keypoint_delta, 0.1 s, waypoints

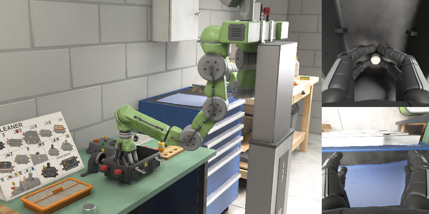R 354 419 2291, 0 100 0, -56 0 -83, 126, tips 18 -74 147, 18 74 147, -18 74 147, -18 -74 147. L -155 655 1568, 0 100 0, 83 0 -55, 0, tips 18 9 144, 18 -6 143, -18 -14 146, -18 15 146. Base. Camera 1480, 0 23 97, 100 -1 0

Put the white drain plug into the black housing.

R500501501 L501501501509500495492500507t500504501i500493502m500503500r500496499 B499501500
